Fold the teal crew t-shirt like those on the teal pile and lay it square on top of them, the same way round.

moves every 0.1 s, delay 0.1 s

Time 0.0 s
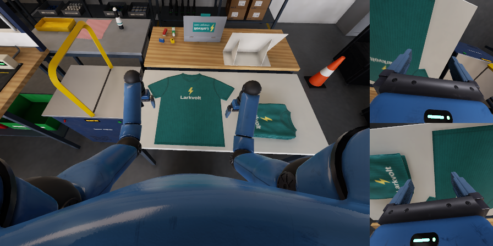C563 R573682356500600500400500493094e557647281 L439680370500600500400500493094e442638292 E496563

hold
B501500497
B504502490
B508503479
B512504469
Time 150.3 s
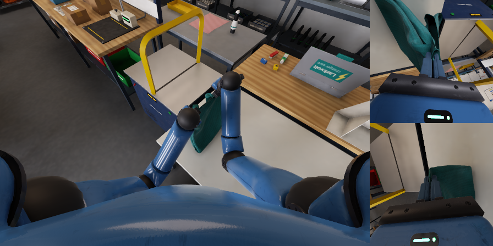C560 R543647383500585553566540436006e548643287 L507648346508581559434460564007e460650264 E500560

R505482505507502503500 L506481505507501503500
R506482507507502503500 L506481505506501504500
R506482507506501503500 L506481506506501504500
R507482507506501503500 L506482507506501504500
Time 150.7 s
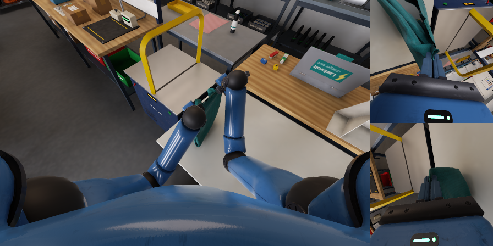C560 R545640386497579561562549439006e550643287 L509640349505575566438451561007e464649267 E500560

R507482508506501503500 L507482507505501504500
R508482509505501503500 L508481508504500504500
R508481510505501503500 L508481509503499504500
R508482511505500504500 L508482511503499505500
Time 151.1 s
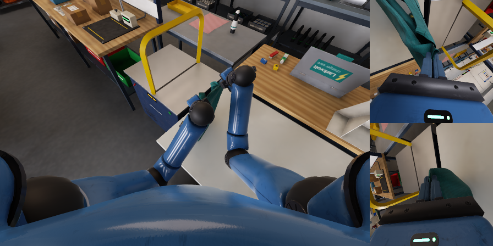C560 R548632389494574567559557443006e552642290 L512632352501571571441443557007e470646270 E500560

R509483513504500504500 L509482512503499505500
R509483514504501503500 L509482513502498505500
R509483514504501503500 L509483514502498505500
R509483515504500503500 L509483514502498505500
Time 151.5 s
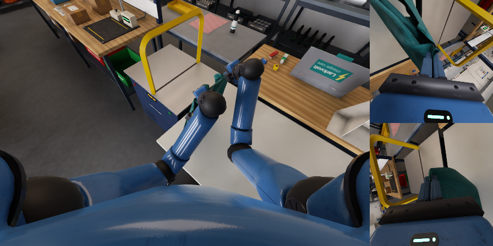C560 R552624395491569572555563446006e554639294 L516624358493568573445437554007e477641276 E500560

R509484515504500503500 L509484514502498505500
R509485515503500503500 L509485515502499504500
R510485516503500503500 L509485515502499504500
R509486516503499503500 L509485516502498504500
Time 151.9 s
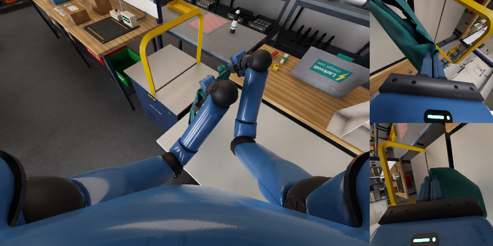C560 R556617402488565575552568449006e557635300 L520617365487565574448431551007e485635282 E500560

R509487517502499503500 L509486517502498504500
R509487517502500503500 L509487517501498504500
R508488516502499503500 L508488516501498503500
R508489516502499503500 L508489515501498503500
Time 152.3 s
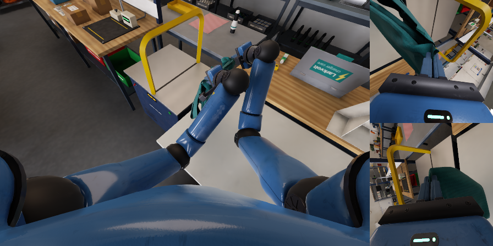C560 R560612409484562577549572452006e560630306 L524611373480563575451428548007e491628288 E500560

R507490514 L507490514501499503500
R504494508501500501500 L504493508
R501497502
hold
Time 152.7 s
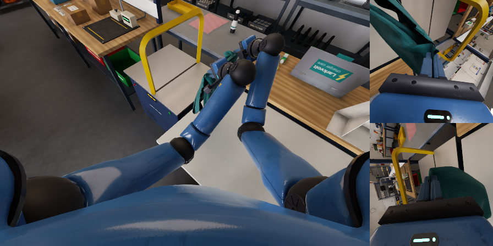C560 R563609414482561577548574453006e563626310 L527608378477562575452426547007e494623292 E500560

hold
hold
hold
hold
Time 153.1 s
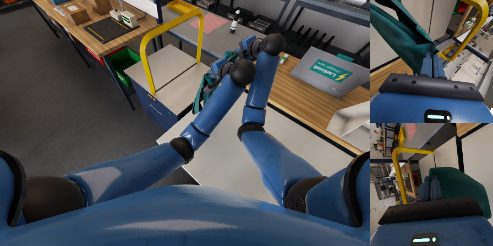C560 R563608414482560578548574453006e563626310 L527608378477562575452426547007e495623292 E500560

hold
hold
hold
hold
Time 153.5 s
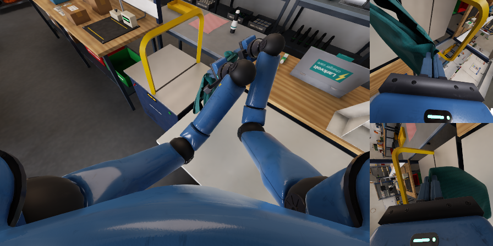C560 R563608414482561577548574453006e563626310 L527608378477562575452426547007e495623292 E500560

hold
hold
hold
hold
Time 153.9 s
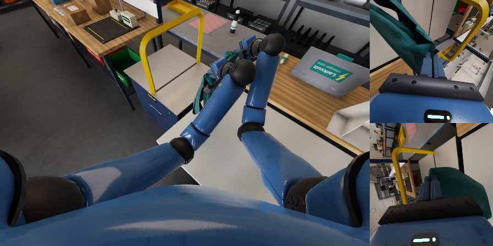C560 R563608414482561577548574453006e563626310 L527608378477562575452426547007e494623292 E500560

R500499500
hold
hold
hold
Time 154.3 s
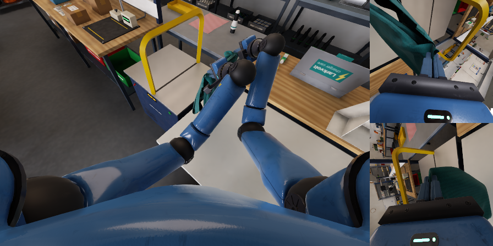C560 R563608415482561577548574453006e563626310 L527608378477562575452426547007e495623292 E500560

hold
hold
hold
hold
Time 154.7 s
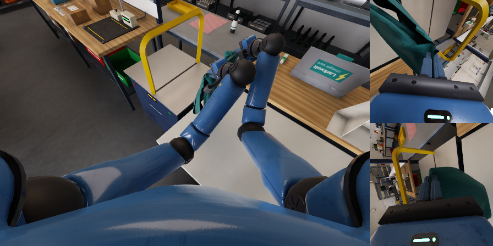C560 R563608415482561577548574453006e563626310 L527608378477562575452426547007e495623292 E500560

hold
hold
hold
hold
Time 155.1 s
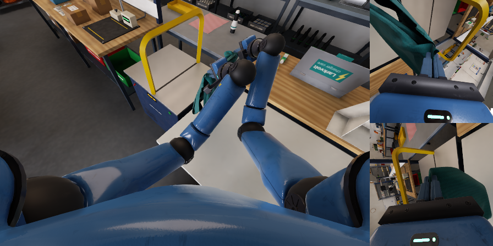C560 R563608415482561577548574453006e563626310 L527608378477562575452426547007e495623292 E500560

hold
hold
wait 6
B498499500
B495497500
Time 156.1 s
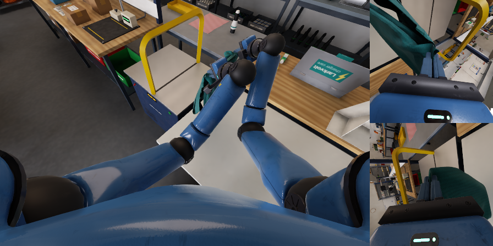C560 R563608414482561577548574453006e563626310 L527608378477562575452426547007e495623292 E500560

B491495500
B487492500
B483490500
B479488500
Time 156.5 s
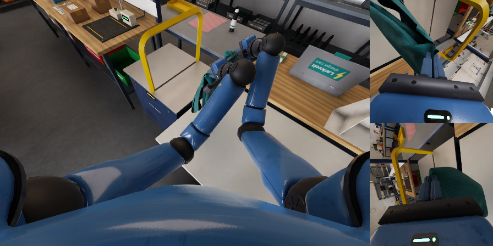C560 R563609414482561577548574453006e563626310 L527609377478562575452426547007e494623292 E500560

B476487500
B472485501
B469482501
B466480500
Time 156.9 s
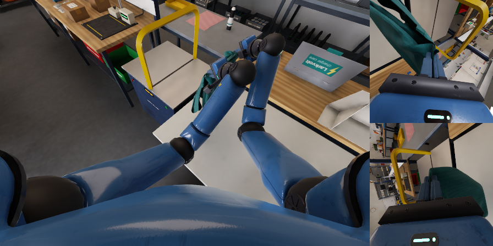C560 R563609414482561577548574453006e562626311 L527609377477562575452426547007e494623293 E500560

B464479500
B461478500
B458476501
B456475501
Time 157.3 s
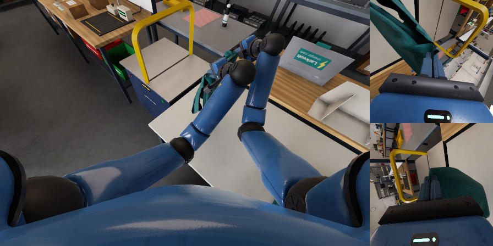C560 R563609414482561577548574453006e562626312 L527609378477562575452426547007e493623294 E500560

B454474500
B452473500
B451473501
B450472501
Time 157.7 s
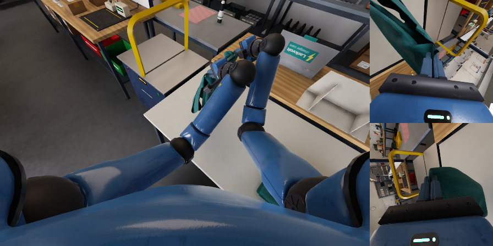C560 R563608414482561577548574453006e562626313 L527608378477562575452426547007e493623294 E500560

B449471500
B449470500
B449471500
B448471501
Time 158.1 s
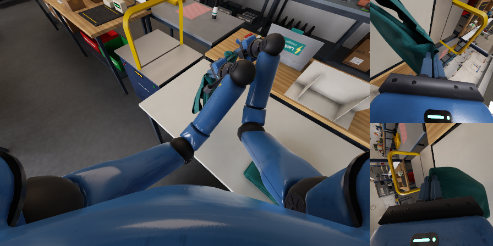C560 R563608415482560577548574453006e562626313 L527608378477562575452426547007e493623295 E500560

B448471501
B449471501
B450471500
B451472500
